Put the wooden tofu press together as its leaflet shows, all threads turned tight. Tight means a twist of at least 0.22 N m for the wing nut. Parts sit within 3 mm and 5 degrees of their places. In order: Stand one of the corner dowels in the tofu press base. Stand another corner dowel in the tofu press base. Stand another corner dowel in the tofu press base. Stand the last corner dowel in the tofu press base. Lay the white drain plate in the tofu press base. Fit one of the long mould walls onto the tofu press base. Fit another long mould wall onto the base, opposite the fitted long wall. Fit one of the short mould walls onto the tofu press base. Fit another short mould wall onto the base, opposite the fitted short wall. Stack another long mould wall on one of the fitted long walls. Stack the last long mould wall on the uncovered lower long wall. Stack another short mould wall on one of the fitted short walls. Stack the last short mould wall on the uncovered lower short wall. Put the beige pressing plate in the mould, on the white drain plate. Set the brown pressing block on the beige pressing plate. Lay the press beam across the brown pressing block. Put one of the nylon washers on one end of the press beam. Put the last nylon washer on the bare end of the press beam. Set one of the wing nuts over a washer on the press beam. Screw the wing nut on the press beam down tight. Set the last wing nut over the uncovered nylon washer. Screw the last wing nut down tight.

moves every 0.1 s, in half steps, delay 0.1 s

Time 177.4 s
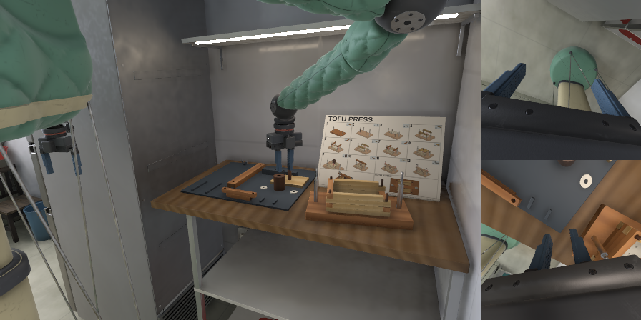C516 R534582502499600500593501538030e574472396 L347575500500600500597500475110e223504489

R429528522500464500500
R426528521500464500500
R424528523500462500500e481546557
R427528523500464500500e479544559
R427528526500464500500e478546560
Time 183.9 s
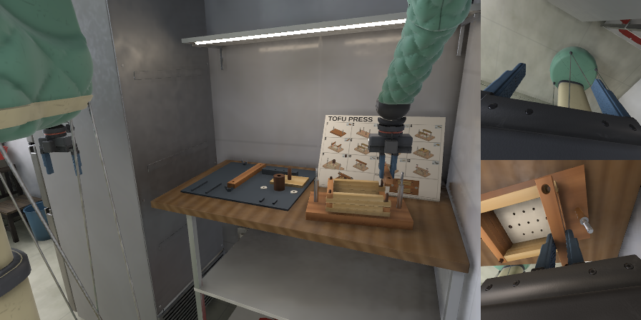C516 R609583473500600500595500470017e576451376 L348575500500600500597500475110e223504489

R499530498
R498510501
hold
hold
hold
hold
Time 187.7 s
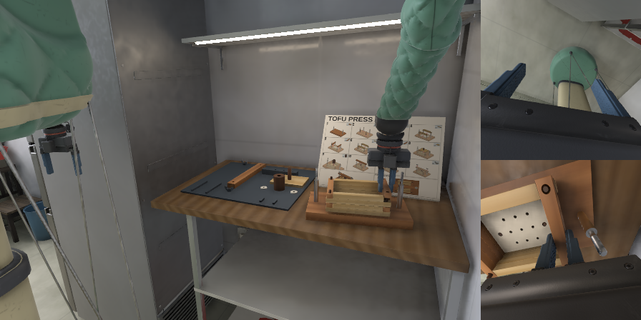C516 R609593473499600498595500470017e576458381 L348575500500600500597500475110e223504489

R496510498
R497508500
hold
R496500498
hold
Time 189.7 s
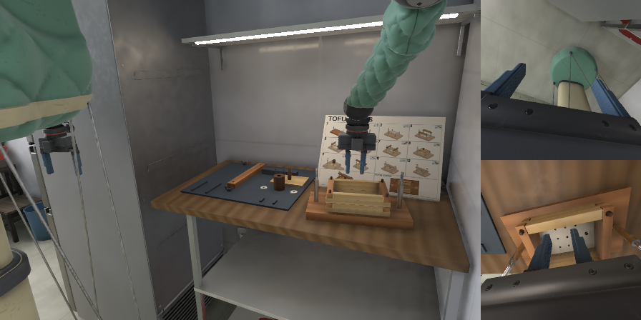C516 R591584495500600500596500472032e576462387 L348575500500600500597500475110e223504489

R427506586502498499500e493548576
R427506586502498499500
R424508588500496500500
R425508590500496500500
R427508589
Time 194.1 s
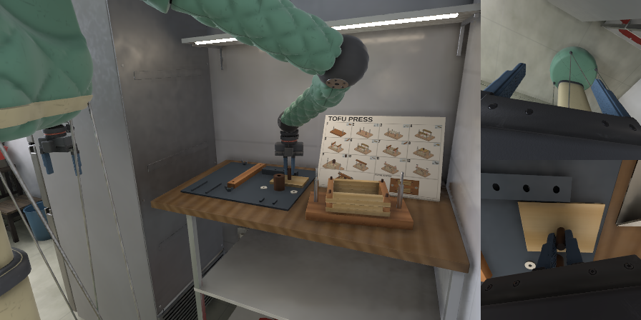C516 R547603551500600500598500478015e560495436 L347575500500600500597500475110e223504489

R499436498
R501414494e517464492
R505406486e520458487
R517408469500498500500e525456471
R529422445500496500500
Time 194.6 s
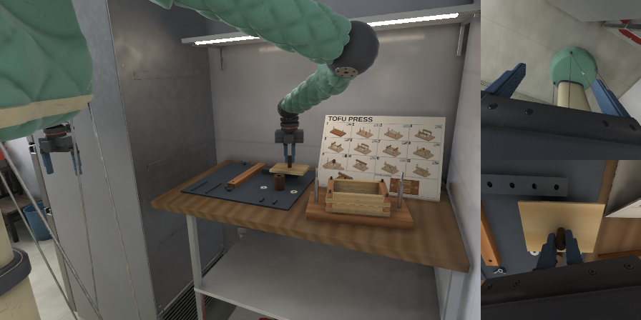C516 R548587550500600500598500478015e565487432 L348575500500600500597500475110e223504489

R544440423500494500500
R553454411500494503500
R557466406500494503500
R559468402500494500500
R556470405499494498500
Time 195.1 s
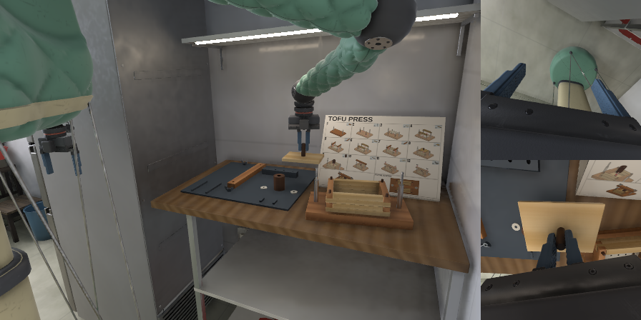C516 R560572530499600501599501483015e573474411 L348575500500600500597500475110e223504489

R556466405499494498500
R557466403500492500500
R557466403500492500500
R557468401498494501500
R557470403500494500500
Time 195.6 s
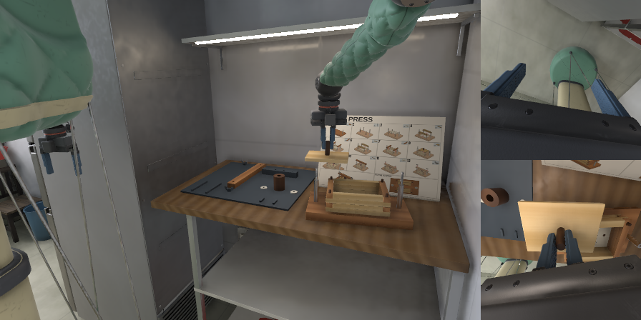C516 R577564503500600500600500490015e576456385 L348575500500600500597500475110e223504489

R555476407500494500500
R548488415500494500500
R537514436
R522536460500498500500
R508546481
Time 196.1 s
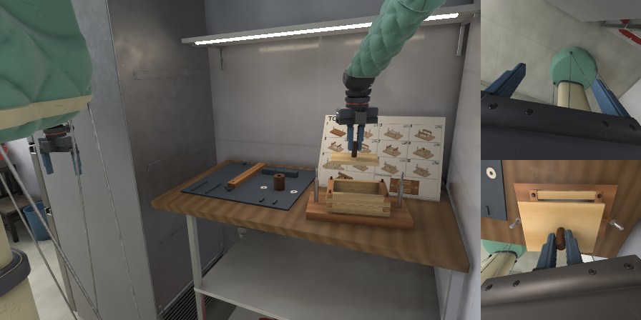C516 R589563483500600501600500495015e576445373 L347575499500600500597500475110e223504489

R504546492
R499544496
R496542498
R496540498
R496538498
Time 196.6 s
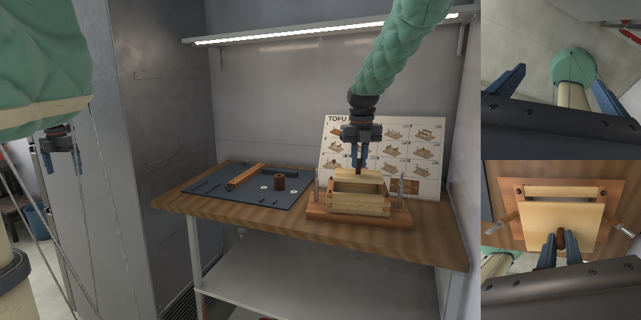C516 R590577481499600501600501495015e576451377 L348575500500600500597500475110e223504489

R498522497
hold
hold
hold
R497496502499498498500
R497498502497498500500
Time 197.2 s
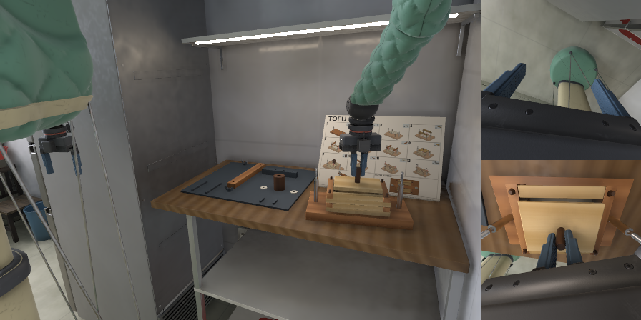C516 R590581481500600501600500495015e576453378 L348575500500600500597500475110e223504489

hold
hold
R497498500
R497500500
R499504498
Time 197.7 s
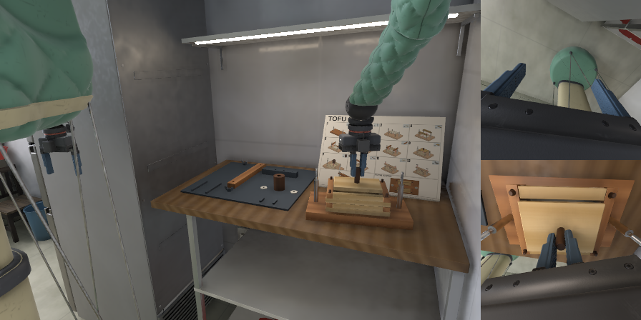C516 R590582481500600499600500496015e576454379 L348575500500600500597500475110e223504489

R499508498
R496516498
R496526498e500518520
R498530497e500522523
R500530500e500522523
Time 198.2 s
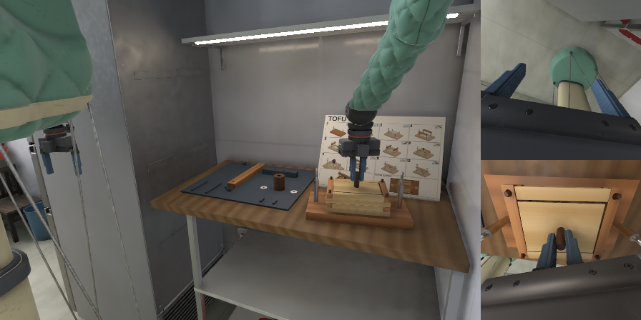C516 R590587481500600499600500496015e576456380 L348575500500600500597500475110e223504489

R498530497
R497528500
R496520498
R498510497
R498502497
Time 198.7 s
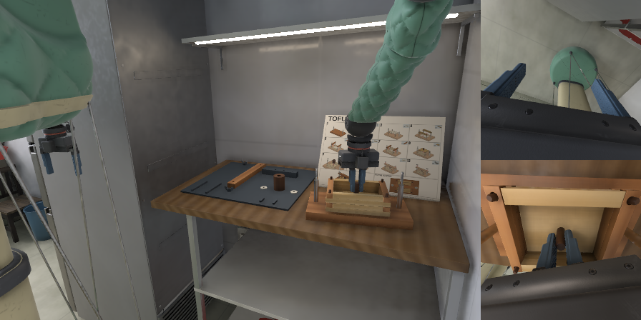C516 R590595481500600499600500496015e576460384 L348575500500600500597500475110e223504489

hold
hold
hold
hold
R499498498500500500540
R499498498500500500540
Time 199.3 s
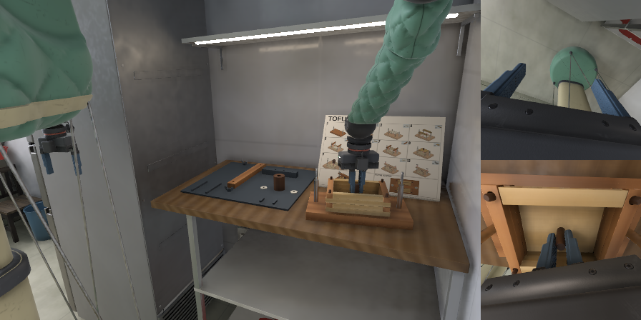C516 R590596481500600500600500496016e576460384 L348575500500600500597500475110e223504489

R499498498500500500540
R497496500500500500522
hold
hold
R499480498
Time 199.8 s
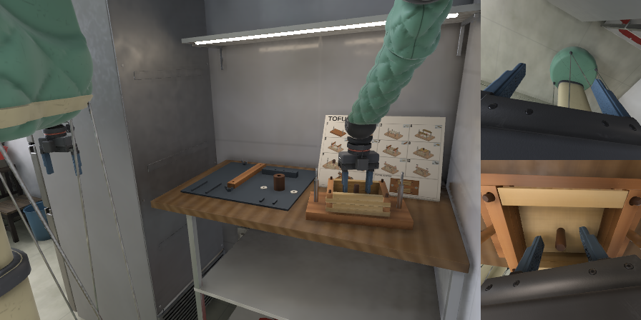C516 R590596481500600500600500496060e576461384 L348575500500600500597500475110e223504489

R499456498
R497432500
R492416503
R478422517
R455442540500498500500
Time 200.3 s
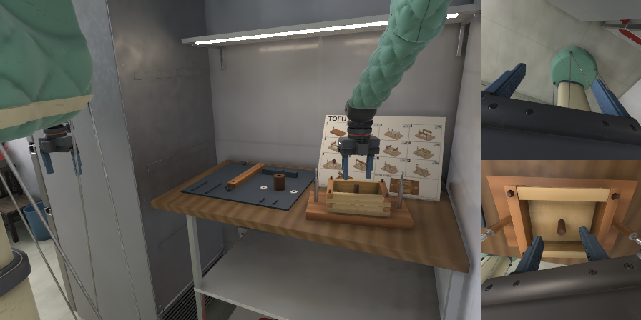C516 R590582482500600500600500496060e576454380 L348575500500600500597500475110e223504489

R435470557500496500500
R429496565
R422510569500498500500
R421514571500496500500
R421512568e495550566
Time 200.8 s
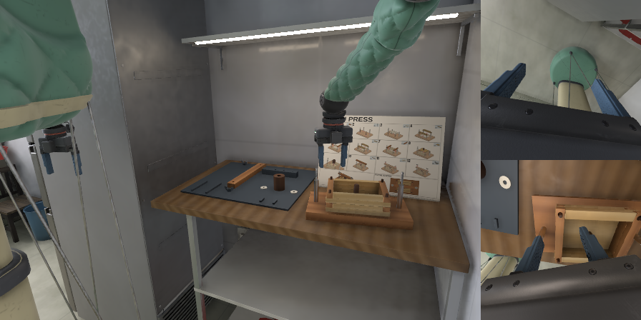C516 R573579498500600500600500498060e576459386 L348575500500600500597500475110e223504490

R421512568500496500500e493548570
R421512568
R423512567500498500500
R421512571502496499500
R424514568
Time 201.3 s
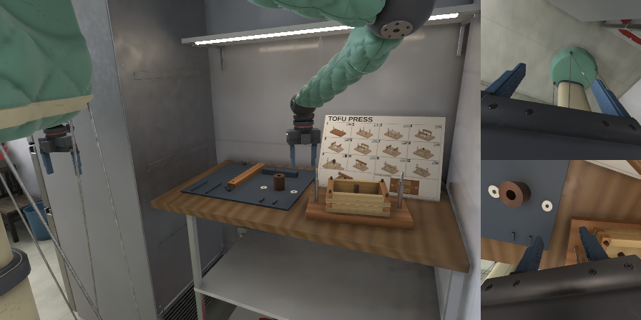C516 R552583516500600499600500501060e574472403 L347575500500600500597500475110e223504489

R423516567
R426518564501498502500
R442526552
R468538527500498500500e479534549
R486536508
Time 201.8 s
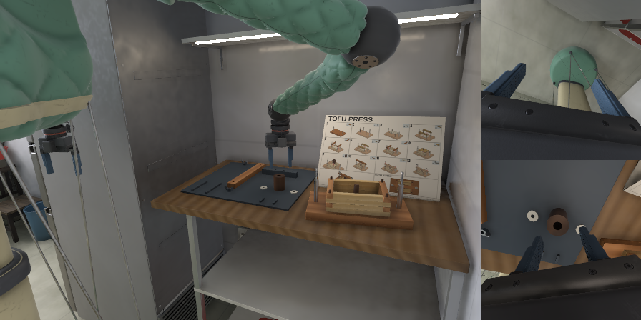C516 R535589533499600500600501503060e569484419 L348575500500600500597500475110e223504489

R496518501
hold
hold
hold
R499516498502500499500
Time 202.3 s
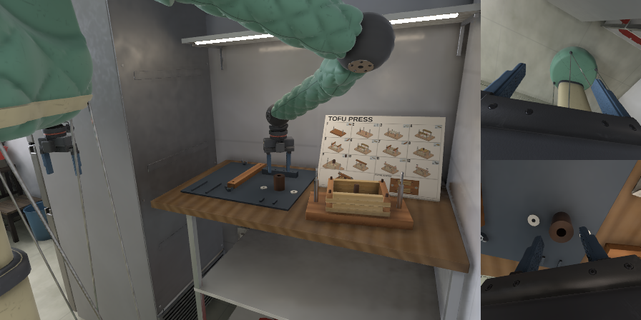C516 R534593533500600500600500504060e567486422 L347575500500600500597500475110e223504489

R499536498
R498546497
R499542498
R499524498
hold
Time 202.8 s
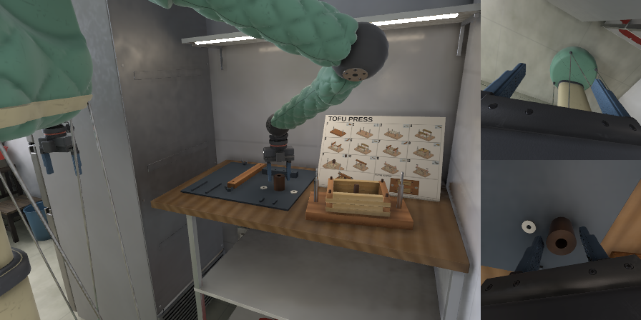C516 R535604533500600500600500504060e565491424 L348575500500600500597500475110e223504489

hold
hold
R499496498500500500460
R499498498500500500460
R499498498500500500460
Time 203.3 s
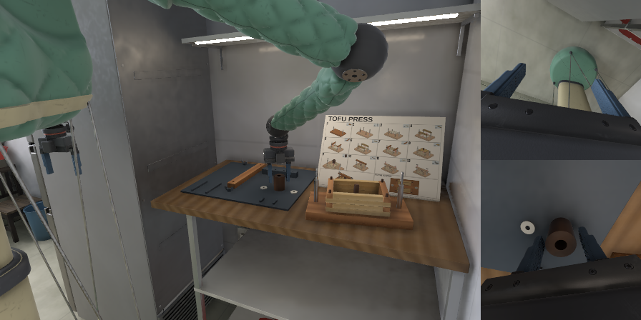C516 R535603533500600500600500504040e565491424 L347575500500600500597500475110e223504489

R499498498500500500460
R500494497
R512474486
R527454472
R548444451502502499500
R561446435500504500500
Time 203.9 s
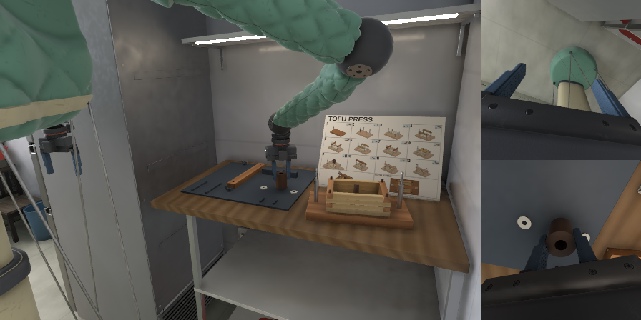C516 R538599530500600500600500504040e567488420 L348575500500600500597500475110e223504489

R572448427e527442439
R577446426500502500500
R574448429500502500500
R575446430500504500500
R572448430
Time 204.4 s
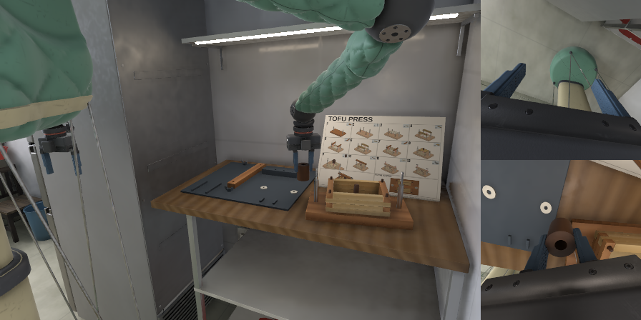C516 R557586512500600501600500501040e574472401 L348575500500600500597500475110e223504489

R574448426498504501500
R574446426
R574446429500504500500
R574450429
R566458432500502500500
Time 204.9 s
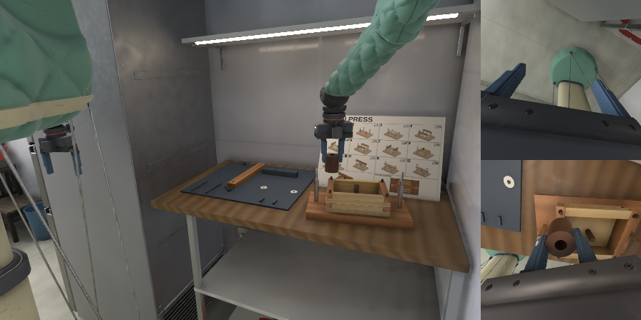C516 R577573494500600501600500498040e576455383 L348575500500600500597500475110e223504489

R558482441
R544510456500502500500
R523532477499502498500
R508540491
R499542498
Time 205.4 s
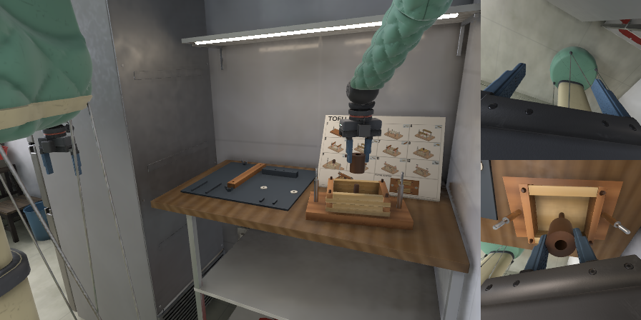C516 R590573481500600500600500496040e576449376 L347575500500600500597500475110e223504489

R496536498
R496522498
hold
hold
hold
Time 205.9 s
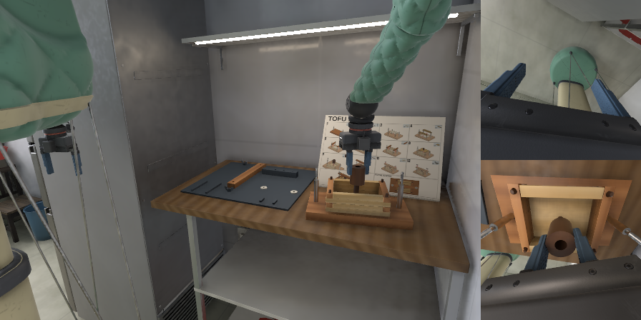C516 R590580481500600500600500496040e576452377 L348575500500600500597500475110e223504489

hold
R497498500
R497500500
R498502497
R498504497
